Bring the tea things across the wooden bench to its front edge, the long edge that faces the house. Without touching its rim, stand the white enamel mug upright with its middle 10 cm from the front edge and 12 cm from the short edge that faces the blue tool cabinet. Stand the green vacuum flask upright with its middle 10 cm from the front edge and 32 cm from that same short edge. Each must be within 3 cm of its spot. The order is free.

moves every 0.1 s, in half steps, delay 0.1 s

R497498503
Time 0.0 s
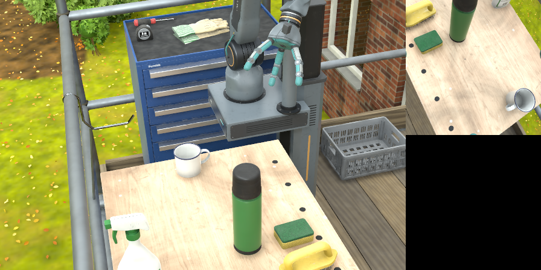C534 R542683589466573441422512561142t500418647i571541647m429541647e535630699

R496498499498496499500
R491498495496492499500
R482502485493482499500
R471504473487472500500
R461512462483464501500
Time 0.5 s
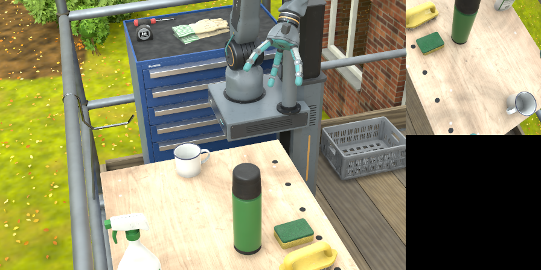C534 R540683587469572438418514556142t500418647i571541647m429541647e534630701

R457518455479460500500
R453526450476458501500
R450536447475458502500
R447548442471458504500
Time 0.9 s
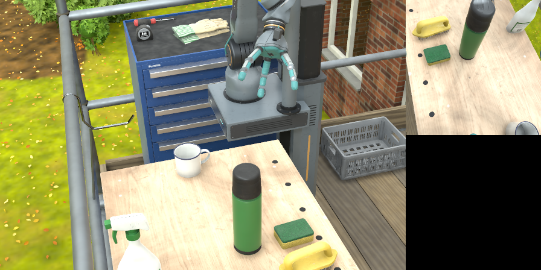C534 R534686579484564425408518536142t500418647i571541647m429541647e531629702

R444560439468460507500
R444574437465464507500
R444586437464466509500
R442596435461472509500
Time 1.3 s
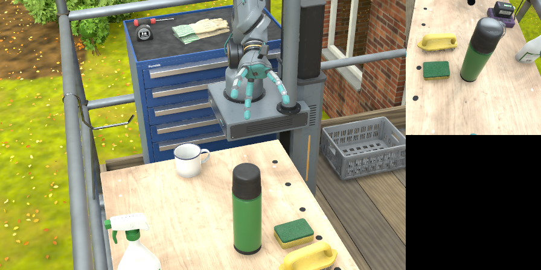C534 R527696569500551414403519512142t500418647i571541647m429541647e528631692

R441604437461476512500
R442610438460480513500
R447616442462482517500
R452614449463486519500
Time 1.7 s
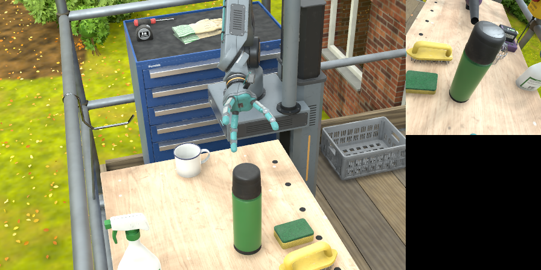C534 R518713558509533406401514495142t500418647i571541647m429541647e520640671

R459608455466490518500
R469588466471494515500
R478564476480496512500
R488538487
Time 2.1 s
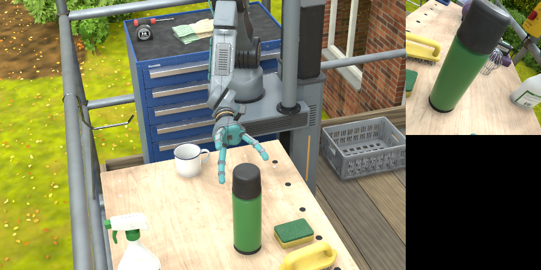C534 R512729551512518402401503488142t500418647i571541647m429541647e513653653

R494518495
R498506499496500502500
hold
hold
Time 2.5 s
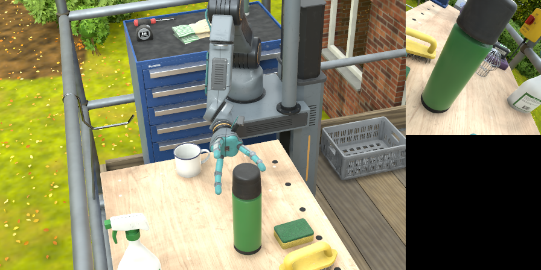C534 R511733549512514402401500487142t500418647i571541647m429541647e512656650

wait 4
R500496503
hold
hold
R499496502
hold
hold
hold
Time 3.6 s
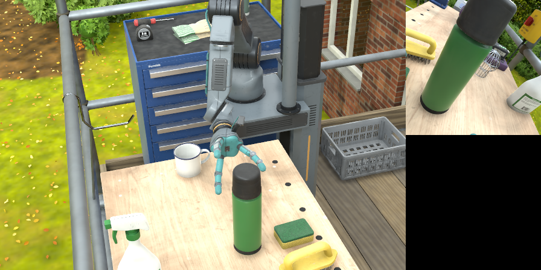C534 R511732549512514402401500487142t500418647i571541647m429541647e512656650

R502504486
R503512466
R506522437
R509526418
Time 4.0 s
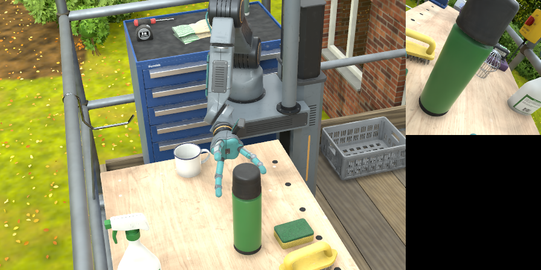C534 R511734545513514402401500487142t500418647i571541647m429541647e513659647

R511524410
R511520410
R512512418
R508508428t500505500i496498500m504498500
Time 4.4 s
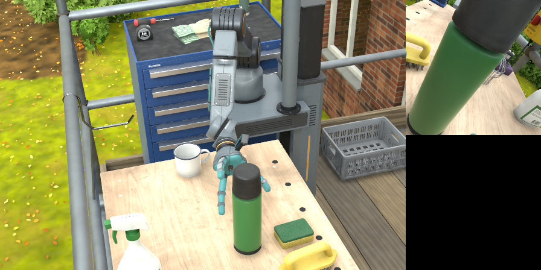C534 R513738530513514402401500487142t500418647i571541647m429541647e514667640

R505504447
R504504464t500504500i496498500m504498500
R503502481t500503500i497498500m503498500
Rt500503500i496498500m504498500
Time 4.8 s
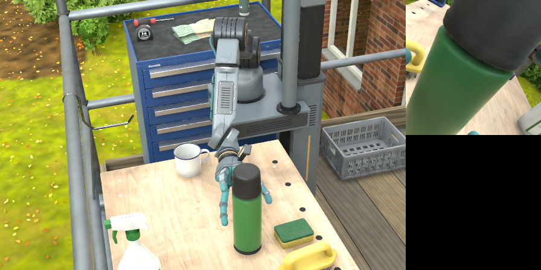C534 R514739523513514402401500487136t500424647i566538647m434538647e515672636

Rt500503500
Rt500499500i499500500m501500500
Rt500509502i488493502m512493502
Rt500502500i500500499m500500499
Rt500510502i487492502m513492502
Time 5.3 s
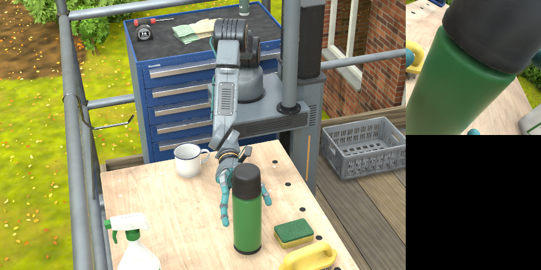C534 R514739522512514402401500487120t500430648i558534648m442534648e515672636

Rt500505499i496498499m504498499
Rt500508499i493496499m507496499
Rt500506498i495497498m505497498
Rt500507499i492495499m508495499
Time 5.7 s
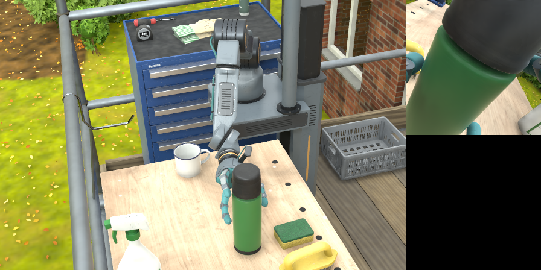C534 R514739522512514402401500487104t500438647i551530647m449530647e515672636

Rt500495500i491494500m509494500
Rt500494500i490494500m510494500
Ri490494500m510494500
Ri494496500m510494500
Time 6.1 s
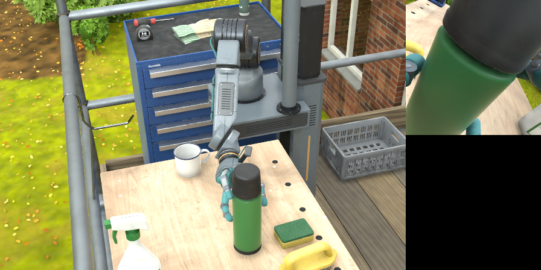C534 R514739522512514402401500488091t500435647i541524647m459524647e515672636

Ri502501500m510494500
Rm511493500
Rm511493500
Rm511492499
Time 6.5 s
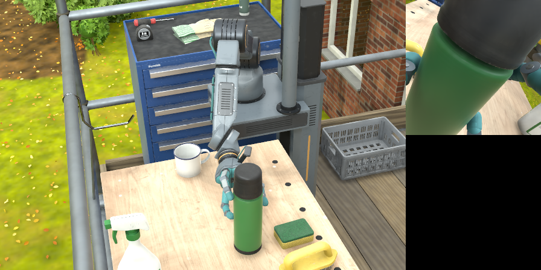C534 R514739522512514402401500488085t500433647i541524647m468520647e515672636

Rt500511500i495497499m506494498
Rt500527499i478487494m519487490
Rt500540495i463479485m532479479
Rt500544492i462477480m538472472
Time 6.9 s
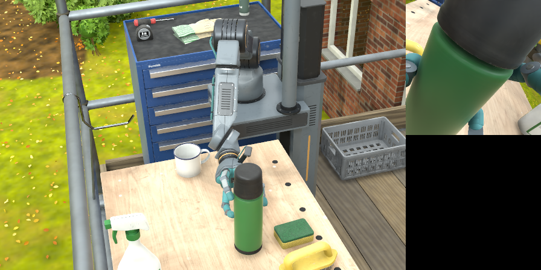C534 R514739522512514402401500487071t500439646i531521645m476521646e515672636

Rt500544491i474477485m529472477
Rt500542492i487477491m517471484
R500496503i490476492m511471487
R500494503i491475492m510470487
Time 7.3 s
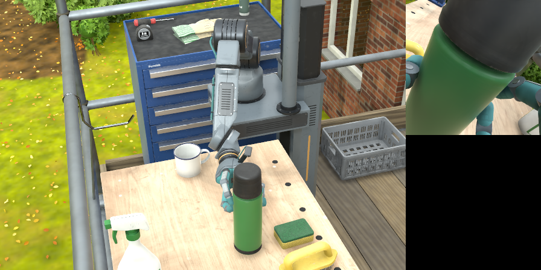C534 R514739522512514402401500488056t500439646i516520641m491520641e515672636

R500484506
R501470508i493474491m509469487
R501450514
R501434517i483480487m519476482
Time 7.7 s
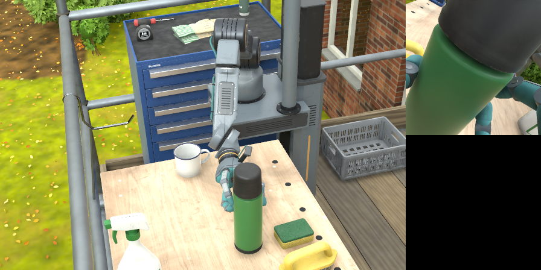C534 R514738523512514402401500487055t500438646i515519642m491519641e515670638

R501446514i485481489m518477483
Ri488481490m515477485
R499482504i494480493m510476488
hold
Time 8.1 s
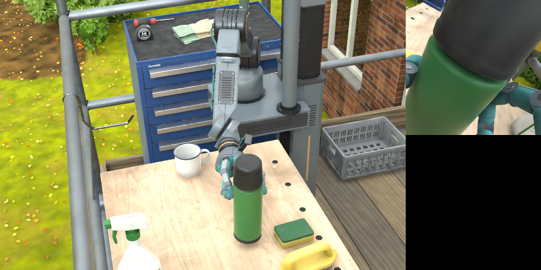C534 R514731524512514402401499487052t500438646i508519639m497519638e516665641

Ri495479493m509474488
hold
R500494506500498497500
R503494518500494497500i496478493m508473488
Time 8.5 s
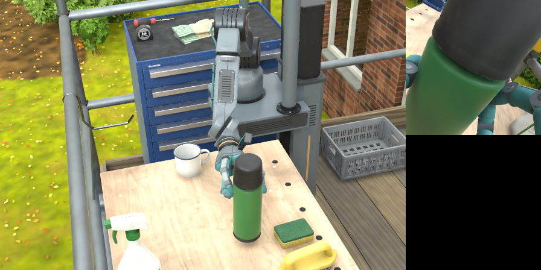C534 R514730524512514402401499487052t500438646i508519639m497519638e515665641

R506494536501488498500
R510492569501476498500
R515492597501464498500
R521492617500454497500i497477494m507473489
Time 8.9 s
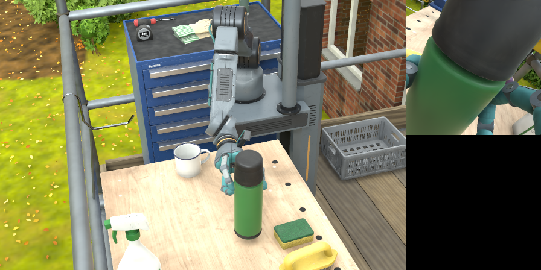C534 R515730530520514403402500480052t500438646i508519639m496519638e512662644

R531494621500450497500
R554494606501448498500
R578494584500446500500i498477493m506472489
R602494562500446500500
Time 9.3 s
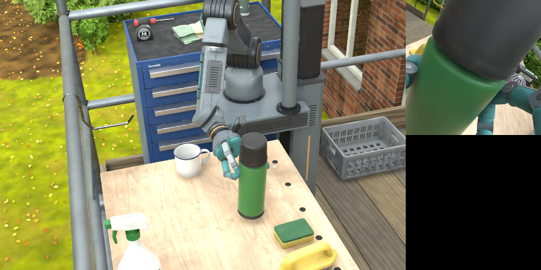C534 R522729548545514412411500455052t500438646i508519640m496519639e508658650

R616496546501448498500
R611504533501454498500i499476493
R592514525501462498500
R561524518500474497500t500543493i500476494m505472490
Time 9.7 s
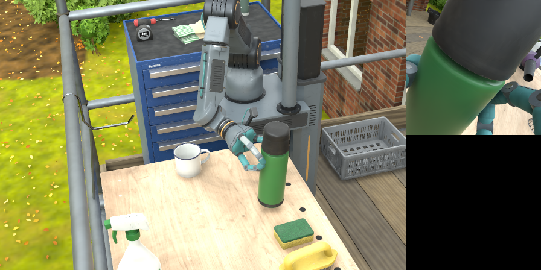C534 R539730555566514427426500433051t500438646i508518640m496518639e510659648

R533530510
R516526506
R506520502i501476494m504471490
R502510504500498500500
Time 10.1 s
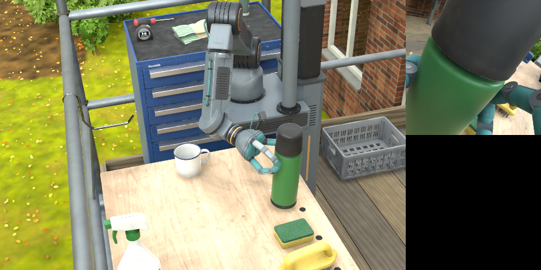C534 R546735557573513433432500427051t500438646i509518640m496518639e511663644

hold
Ri502475494m503471490
hold
hold
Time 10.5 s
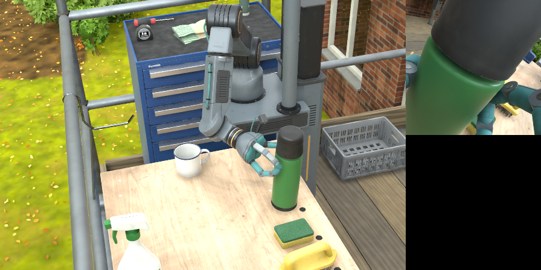C534 R546736557573513433432500426051t500437645i509518640m496518639e511663644

R500498500t500523500i499489498m503486496
Rt500501500i499500500m501500500
Rt500498500i502501500m498501500
R500498503t500497499i504502500m496502500
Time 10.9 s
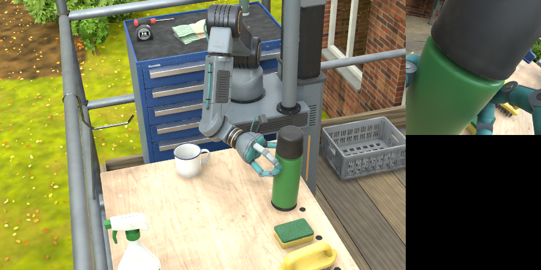C534 R546736557573513433432500426054t500435645i509519640m496519640e511663643

Rt500493500i518507503m482507503
Rt500482500i543520505m453520506
Rt500485501i547517505m444524504
Rt500493501i535510502m460512502
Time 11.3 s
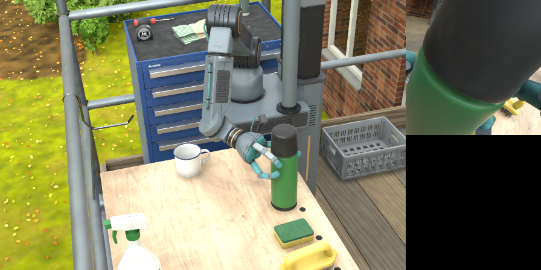C534 R546736557573513433432500426099t500421646i536531646m467531646e511663643

Rt500499501m481501500
Rt500504501i506500500
Rt500507500
Rt500509500
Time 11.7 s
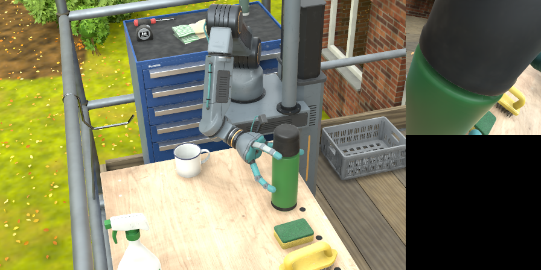C534 R546736557573513433432501426134t500420647i562537647m437537647e511663643

Rm500499500
hold
hold
hold
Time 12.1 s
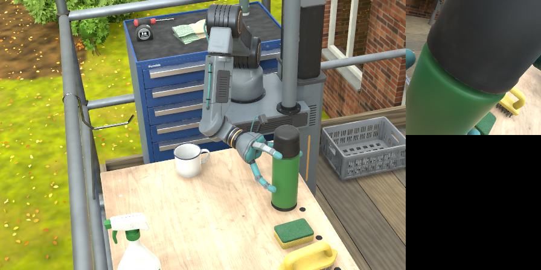C534 R546736557573514433432501426128t500428647i562537647m438536647e511663643

hold
hold
hold
hold
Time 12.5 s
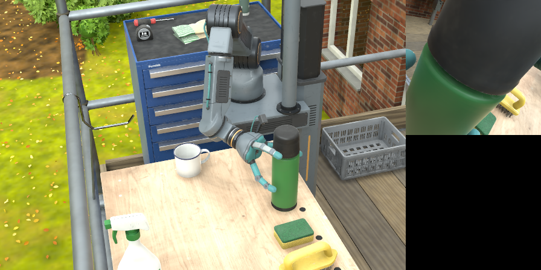C534 R546736557573514433432501426128t500428647i562537647m438536647e511663643

hold
hold
hold
hold
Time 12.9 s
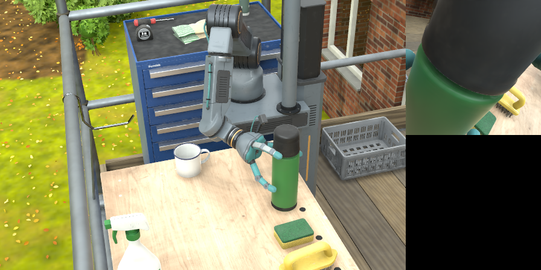C534 R546736557573514433432501426128t500428647i562537647m438536647e511663643

hold
hold
hold
hold
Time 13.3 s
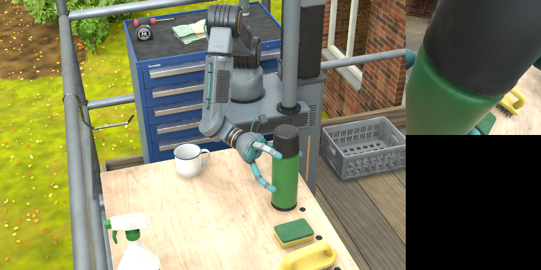C534 R546736557573514433432501426128t500428647i562537647m438536647e511663643

hold
hold
hold
hold
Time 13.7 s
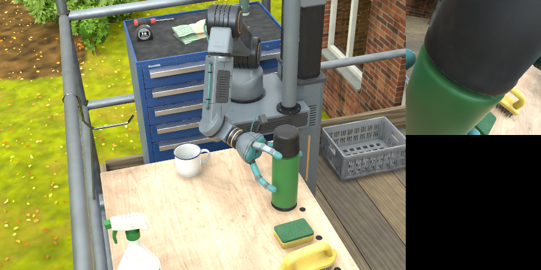C534 R546736557573514433432501426128t500428647i562537647m438536647e511663643

hold
hold
hold
hold
